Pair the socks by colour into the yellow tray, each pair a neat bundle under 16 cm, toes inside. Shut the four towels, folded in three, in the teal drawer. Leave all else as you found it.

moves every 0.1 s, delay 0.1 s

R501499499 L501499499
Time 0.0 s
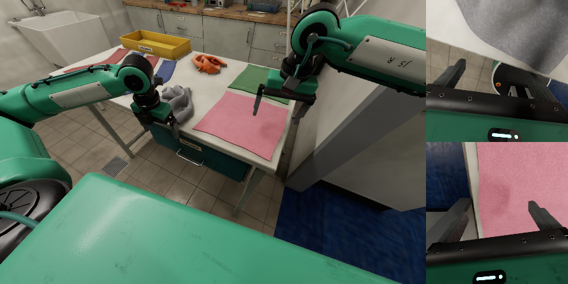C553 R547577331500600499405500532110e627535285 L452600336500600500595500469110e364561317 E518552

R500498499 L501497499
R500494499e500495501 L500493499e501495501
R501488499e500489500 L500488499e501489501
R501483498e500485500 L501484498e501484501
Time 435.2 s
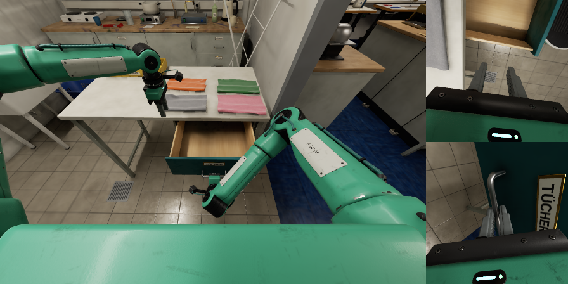C552 R502671326500564577500423564010e563584330 L446604371500600500499500400036e377533311 E500552

R502500490e497501500
R502500490e497500500
R502500491e498502499
R502500490e498501500
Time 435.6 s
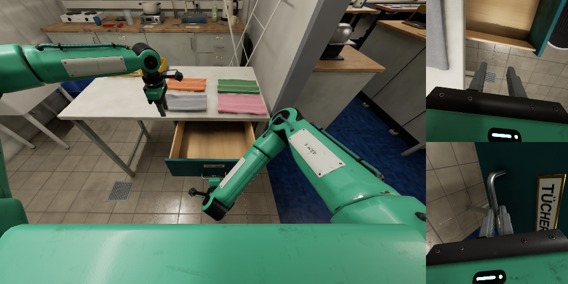C552 R502671324500564577500423564010e562585330 L446604371500600501499501400036e377533311 E500552

R502500490
R502500490
R502500490
R502500490
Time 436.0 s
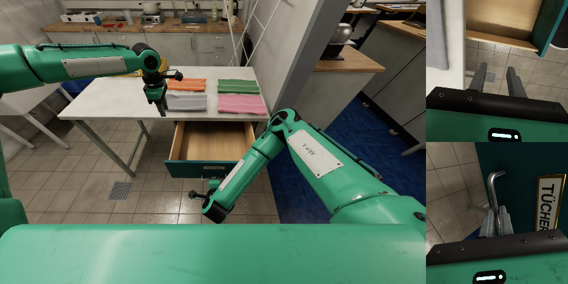C552 R502671321500564577500423564010e561586329 L446604371500600500499500400036e377533311 E500552

R502500490
R502500490
R502500490
R502500490
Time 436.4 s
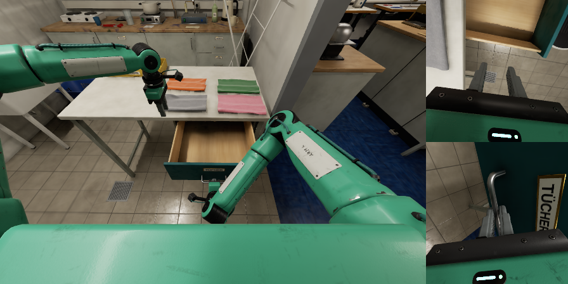C552 R502671319500564577500423564010e560587329 L446604371500600501499501400036e377533311 E500552

R502500490
R502500491
R502500490
R502500490
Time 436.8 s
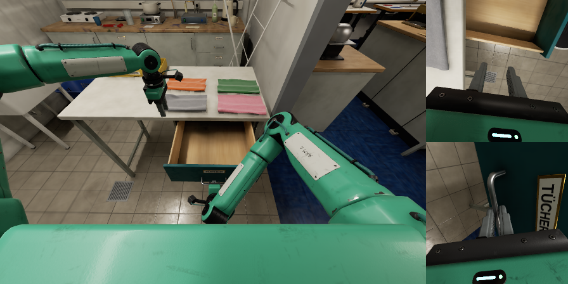C552 R502671316500564577500423564010e559588329 L446604371500600500499501400036e377533311 E500552

R502500490e497502499
R502500490e497502499
R502500490e498502499
R502500490e499503499
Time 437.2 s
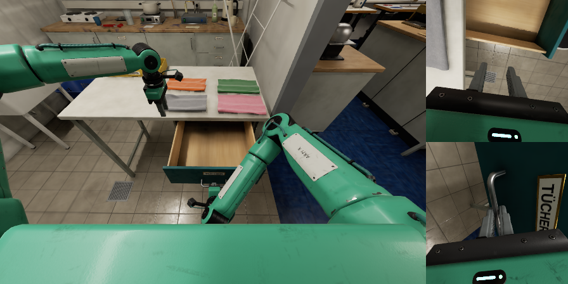C552 R502671314500564577500423564010e557589328 L446604371500600501499501400036e377533311 E500552

R502500490e498503499
R502500490e498503499
R502500490e499503499
R502500490e499503499
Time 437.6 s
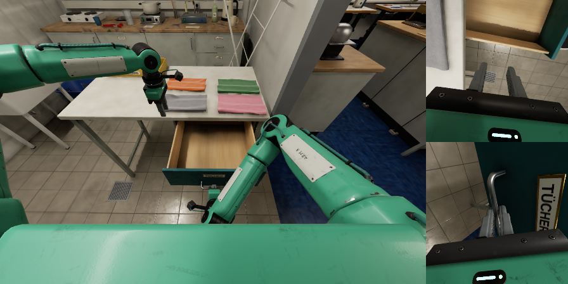C552 R502670311500564577500423564010e556590328 L446604371500600500499500400036e377533311 E500552

R502500491e499502499
R502500490e497502499
R502500490e496501499
R502500490e495500499
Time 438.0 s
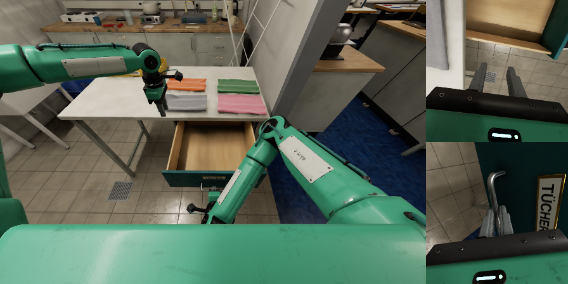C552 R501671309500564577500423564010e554591327 L446604371500600500499500400036e377533311 E500552

R502500490e494499500
R502500490e495500500
R502500490e494500499
R502500490e495499500
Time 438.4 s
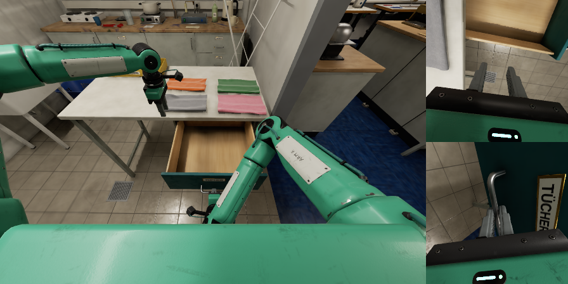C552 R501671306500564577500423564010e551591327 L446604371500600500499500400036e377533311 E500552

R502500490e494500499
R502500490e496501499
R502500488
R501500499499500500500
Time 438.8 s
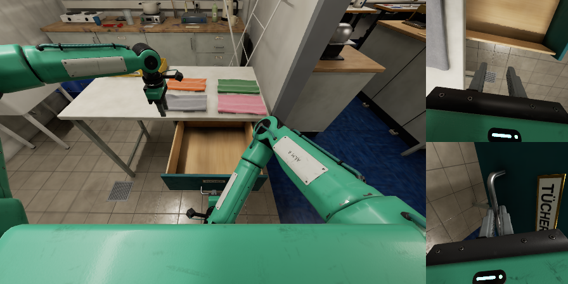C552 R502671305500563578500422563010e549591326 L446604371500600500499500400036e377533311 E500552

hold
hold
hold
hold
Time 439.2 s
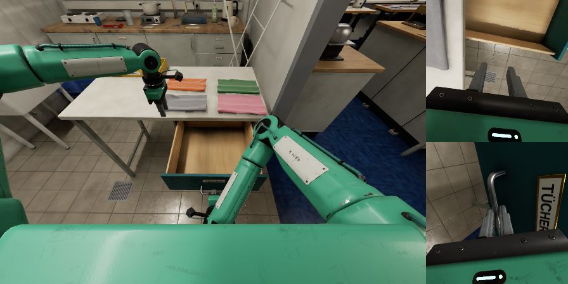C552 R501671306500564577500423564010e550590327 L446604371500600501499501400036e377533311 E500552

hold
R502500498499501501520
R502499497
R501498497
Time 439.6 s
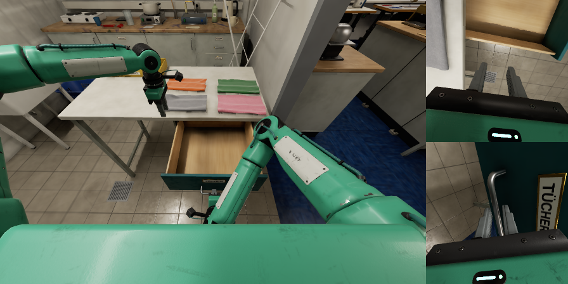C552 R502671305500564577501423564030e550590327 L446604371500600501499501400036e377533311 E500552

R500497497500500500500
R500495494
R501492491e491494501
R501490489e484489501
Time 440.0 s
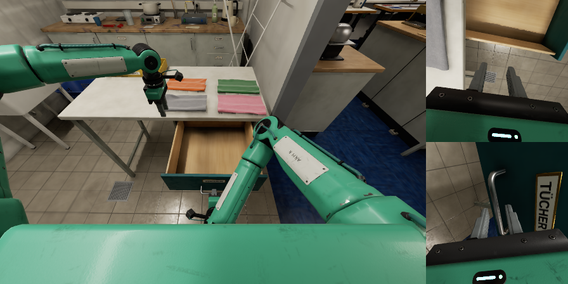C552 R502669303500564577501423564030e548589327 L446604371500600501499501400036e377533311 E500552

R501489489499500500500e489490501
R501488492494500500500
R501488494488500500500
R501487496485500500500
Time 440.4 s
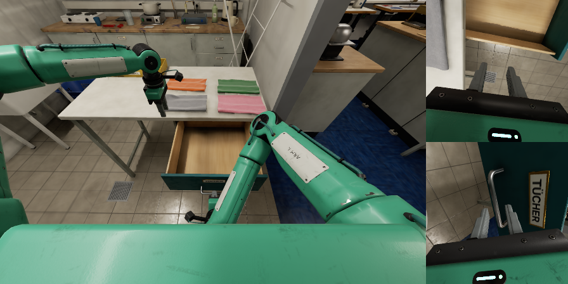C552 R502664299500571570500430571030e549584329 L446604371500600501499501400036e377534311 E500552

R501486496484500500500
R501486496484500500500
R501487496486500500500
R501492498492500501500
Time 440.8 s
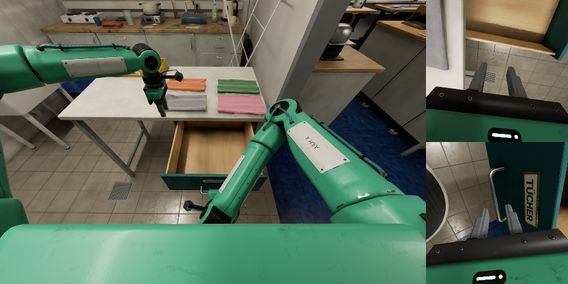C552 R502658298500586551501449586030e560576332 L446604371500600501499501400036e377533311 E500552

R501497499
R500499499499500500500
hold
hold
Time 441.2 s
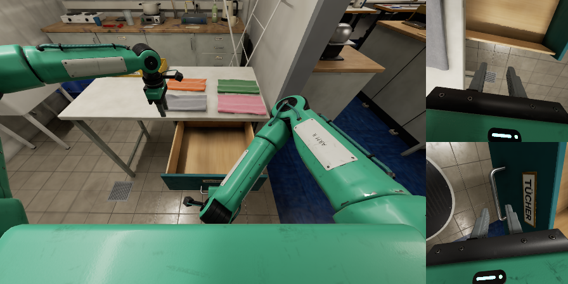C552 R501657298500587549501451587030e561575332 L446604371500600501499501400036e377533311 E500552

hold
hold
R502500499
hold
R501500499
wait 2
R502491500497500500526 L503499500500500500520
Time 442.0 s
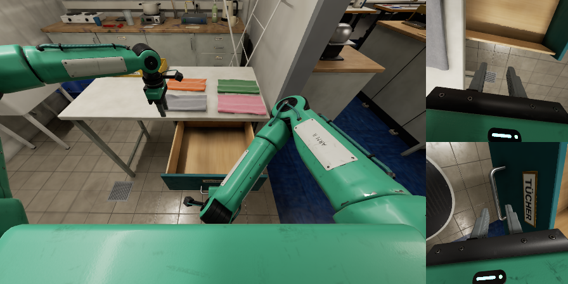C552 R502657298500587549501451587030e561575332 L446604371500600501499501400036e377533311 E500552

R503481500493500500500 L505499501
R505470501489500500500 L508500502
R507463502485500500500 L509500502
R509461505484500500500e543462498 L510500503
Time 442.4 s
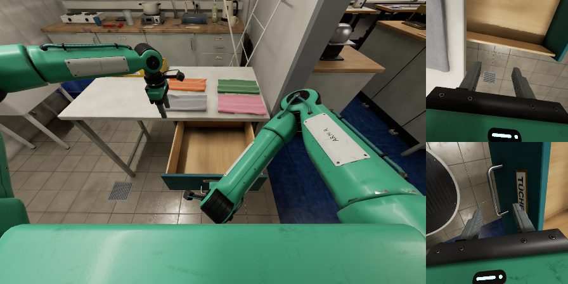C552 R503647298500593537501463593056e573564333 L448604372500600500499500400056e379534313 E500552

R511463507484500500500e543464494 L511500504e506504505
R515467514488500500500 L513500504e513499509
R520472522493500500500 L515500505
R526478528495500500500 L517501506
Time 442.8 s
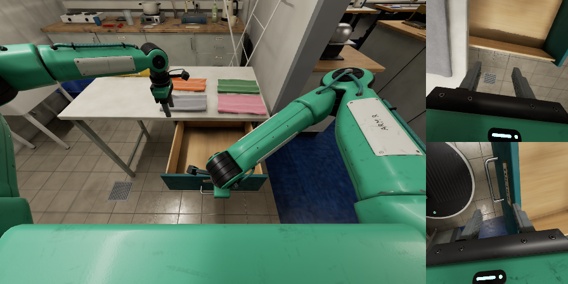C552 R509632304500599517501483599056e592550329 L453605374500600500499500400056e384533316 E500552

R529481532496500500500 L518501506
R530482533496500500500 L519501506
R530483533497500499500 L518501506500500500500
R529482533497500499500 L518501507
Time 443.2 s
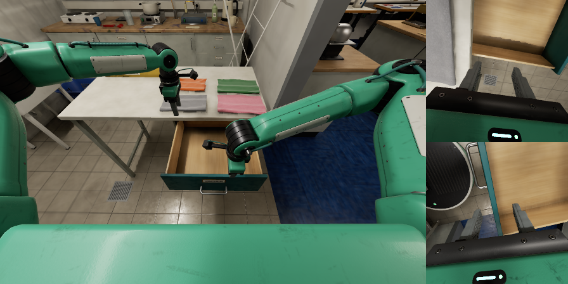C552 R521623318500599510501490599056e612544319 L461606378500600500499500400056e391534320 E500552

R529482533496500500500 L518501506
R529482534496500500500 L517501506
R530482533497500499500e520493484 L517501506e520501509
R529483533497500499500e516492486 L519501506
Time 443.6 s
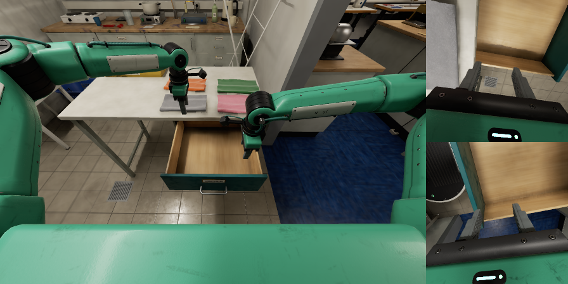C552 R534616333500600504501496600056e624541310 L468606381500600500499500400056e398535324 E500552

R527484535497500500500 L521501506
R525488537498500500500 L526501506
R524492539 L531501507
R523496541 L535502506e537504512
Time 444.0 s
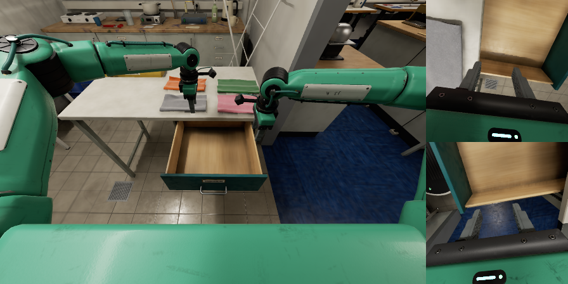C552 R546610350499600500500500600056e628540307 L479607384500600500499500400056e409537329 E500552

R521498542 L538502506
R520498543 L540501506
R520499543 L539502506
R519499543500500499500e487502511 L539502506e543508506
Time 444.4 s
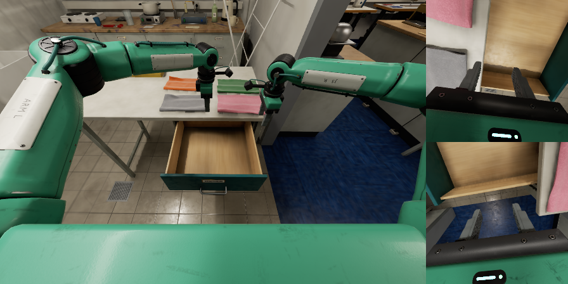C552 R556609369499600500501500600056e626542309 L497608388500600500499500400056e426539332 E500552

R518498541e484501513 L538502506e544507504
R515498533e487504511 L531500504
R510499523e489504509 L521500502
R504499511e493501505 L510500501
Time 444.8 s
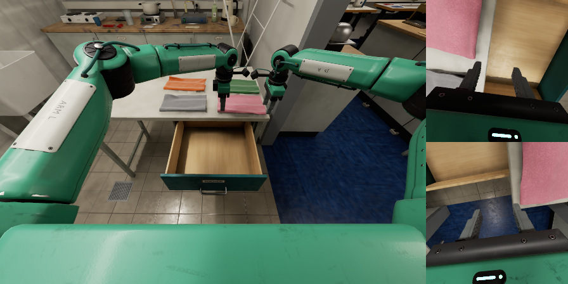C552 R564610385500600500501500600056e621543313 L512610390500600500499500400056e441541333 E500552

hold
R498499499
hold
hold
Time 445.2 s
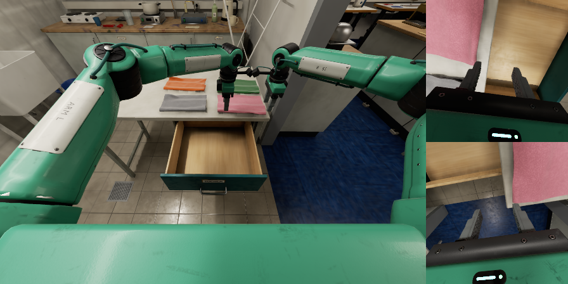C552 R565609388500600500500500600056e620543313 L514610391500600500499500400056e442541333 E500552

hold
hold
R498498499 L498499499
hold
R498498499
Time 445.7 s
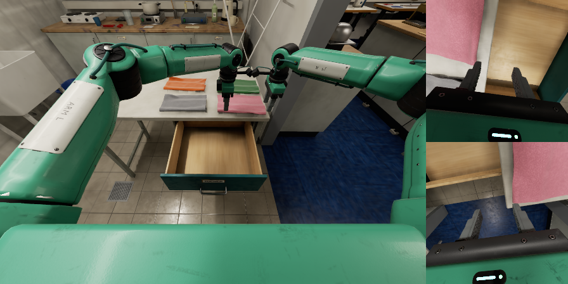C552 R565609388500600500500500600056e620543313 L513610391500600500499500400056e442541333 E500552

hold
hold
B503500500
B511500500
B523500500
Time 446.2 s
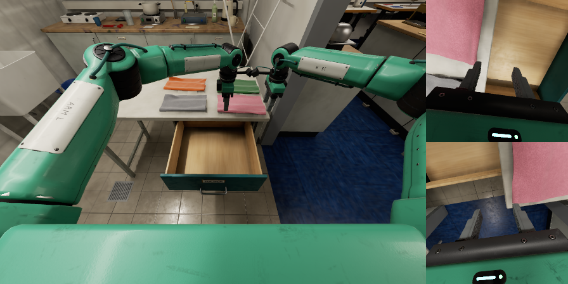C552 R565609388500600501500499600056e620543315 L513609391500600501499501400056e442541335 E500552

B533500500
B539500499
B542500499
B541500500
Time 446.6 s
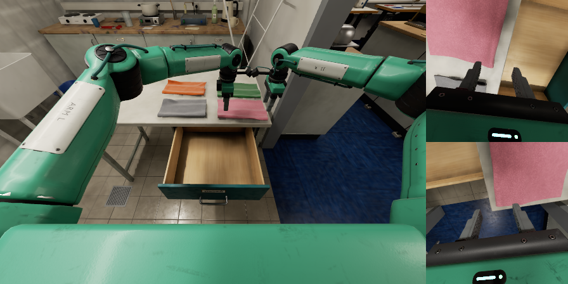C552 R565610388500600500500500600056e620543316 L513610391500600500499500400056e442542335 E500552

B536500500
B528500500
L499497497 B518500500
hold
